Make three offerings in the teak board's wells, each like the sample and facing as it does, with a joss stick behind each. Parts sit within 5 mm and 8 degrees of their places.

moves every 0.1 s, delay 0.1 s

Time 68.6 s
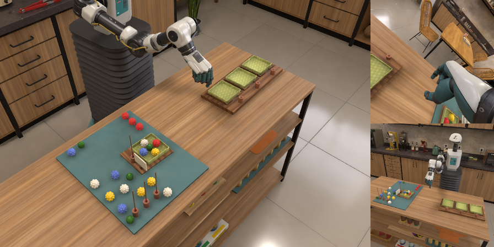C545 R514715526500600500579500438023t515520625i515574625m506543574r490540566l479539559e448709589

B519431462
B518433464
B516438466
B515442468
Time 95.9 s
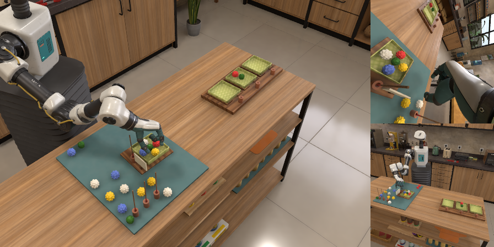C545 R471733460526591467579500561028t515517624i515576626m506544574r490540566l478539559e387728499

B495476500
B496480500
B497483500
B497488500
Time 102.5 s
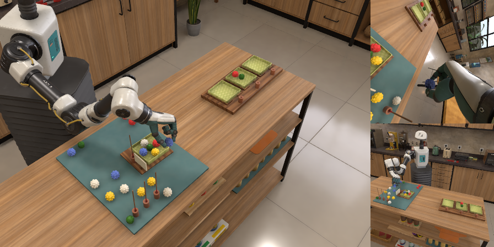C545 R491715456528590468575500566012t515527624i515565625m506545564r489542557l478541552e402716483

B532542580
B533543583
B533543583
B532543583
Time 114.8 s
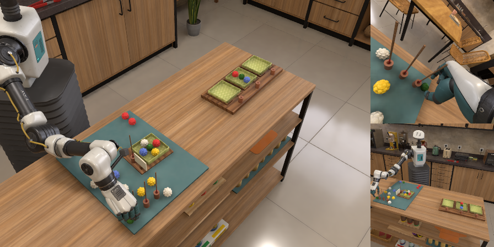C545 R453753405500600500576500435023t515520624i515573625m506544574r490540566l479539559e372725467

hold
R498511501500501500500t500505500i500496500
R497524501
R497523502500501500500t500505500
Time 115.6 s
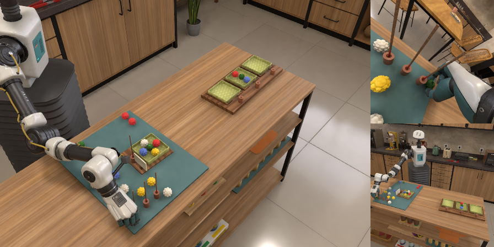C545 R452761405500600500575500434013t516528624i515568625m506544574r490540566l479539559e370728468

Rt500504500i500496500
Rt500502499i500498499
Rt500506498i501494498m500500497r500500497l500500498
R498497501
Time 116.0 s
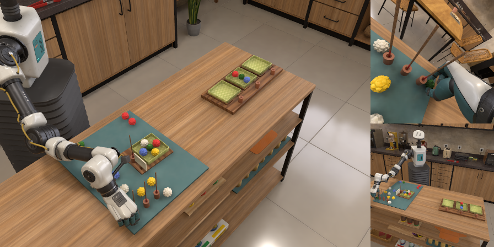C545 R452761405500600500575500434011t515529624i515567625m506544574r490540566l479539559e370728468

R495492499t500507498m500500497r500500497l501500497
R493486497m500500497r500500497
R495477498m500500497l501501498
R497470500t501505499i500494499m500500497r500500497l500500498
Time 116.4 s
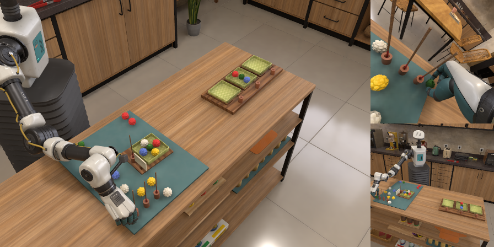C545 R451758404500600500575500434009t515531624i516566625m507544570r490540562l479539556e369727467

R499459501
R499450501m500500497r500501498l500501498
R499444501
R498441501
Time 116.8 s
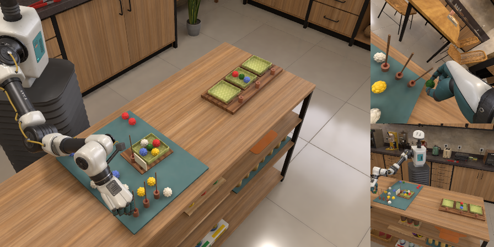C545 R451741404500600500575500434008t515531624i515565625m507544566r490540559l479540554e371722465

R499443502t501506499m500501499r500501499l500501499
R499446502
R499457502
R498467501r500501499
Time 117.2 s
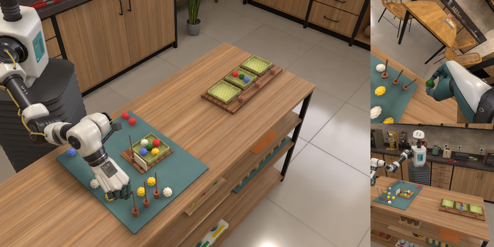C545 R451719404500600500575500434008t515532624i515565625m507545565r490541558l478541552e378712464

R499481501
R499492501
hold
hold
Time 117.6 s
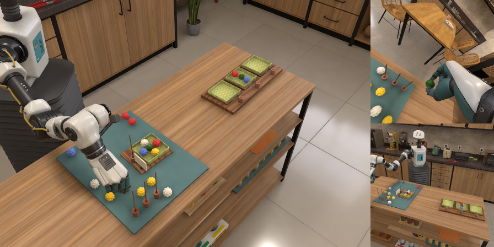C545 R451713403500600500575500434008t515532624i515565625m507545565r490542558l478541552e382706465

B501501502
B506504507
B512509514
B518514521
B524519529
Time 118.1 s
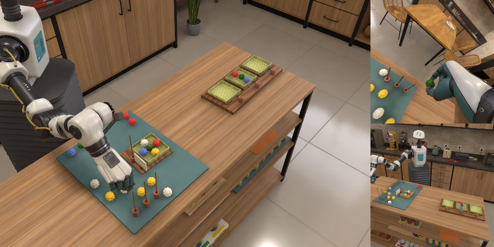C545 R455713407500600500576500435008t515532624i515565625m507545565r490542558l478541552e386706467

B530524536
B534528542
B538532547
B541535552
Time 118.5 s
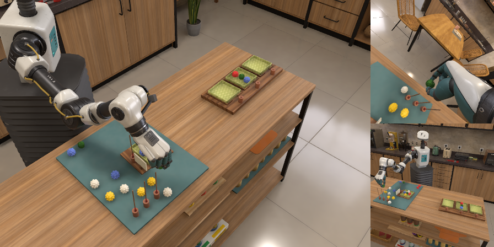C545 R484713430500600500582500443008t515532624i515565625m507545565r490542558l478541552e409706483

B543537555
B546539559
B548540560
B548540560
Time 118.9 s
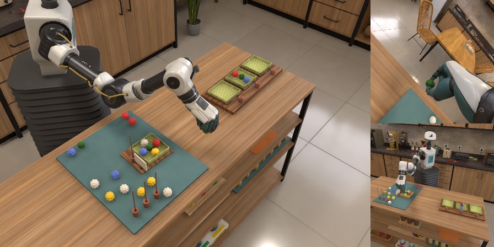C545 R523713470500600500590500456008t515532624i515565625m507545565r490542558l478541552e440706511

B547540560
B545538557
R496496499500500499500 B543537555
R497497500 B540534551
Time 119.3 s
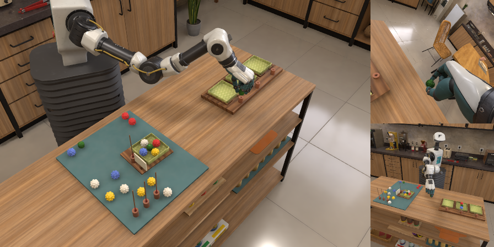C545 R559713522500600500596500473008t515532624i515565625m507545565r490542558l478541552e469706547

B537531546
B533527541
B528523535
B522517528
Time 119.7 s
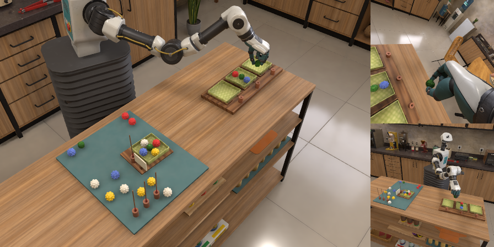C545 R580713567500600500599500486008t515532624i515565625m507545565r490542558l478541552e488707579

B517513521
R497498498 B511508513
hold
hold
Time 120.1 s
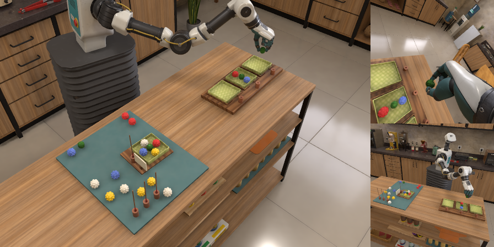C545 R587713589500600500600500493008t515532624i515565625m507545565r490542558l478541552e495707594

hold
hold
hold
hold
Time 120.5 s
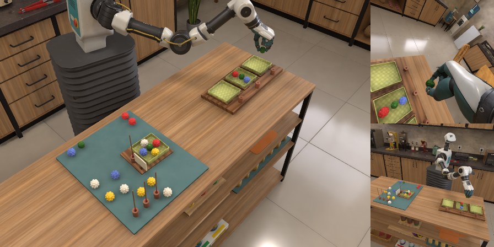C545 R587713588500600500600500493008t515532624i515565625m507545565r490542558l478541552e495707595

hold
hold
hold
R500499512500498500500
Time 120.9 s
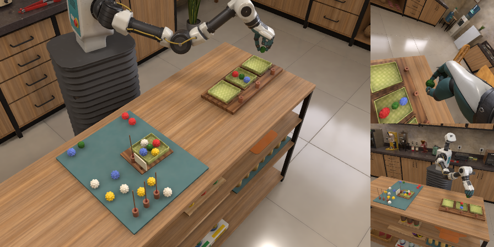C545 R587713589500600500600500493008t515532624i515565625m507545565r490542558l478541552e495707595

R502500525500495500500
R504502539500493500500
R505505546500492500500
R505510551500491500500
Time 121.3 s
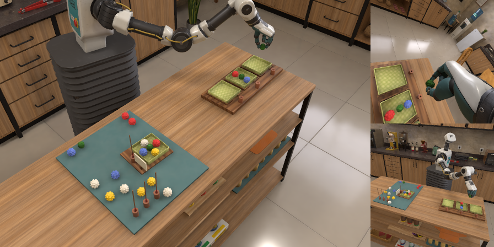C545 R589714598500600500600500499008t515532624i515565625m507545565r490542558l478541552e496707601

R506514552500490500500
R505524547500491500500
R504533538500493499500
R501544521
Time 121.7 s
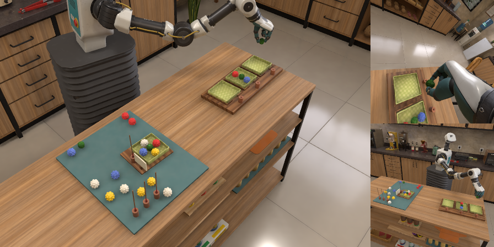C545 R592721618499600500599500512008t515532624i515565625m507545565r490542558l478541552e497708613

R500551508500499500500
R499551501
R498547500
R498537500
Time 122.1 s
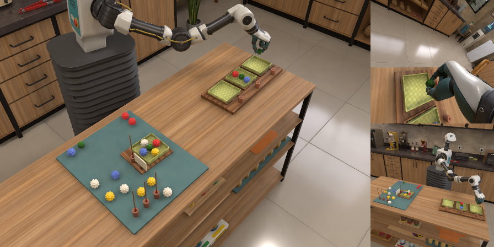C545 R593741624499600500599501515008t515532624i515565625m507545565r490542558l478541552e493717614

R498528500
R498519501
R498512500
R498506500
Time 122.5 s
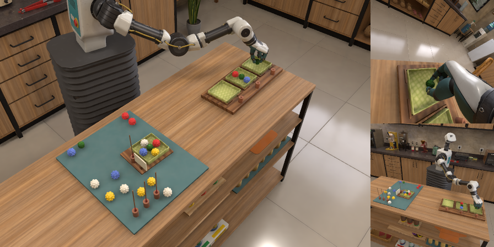C545 R593755624499600500599501515008t515532624i515565625m507545565r490542558l478541552e491722614

R498502500
R498500500
hold
hold
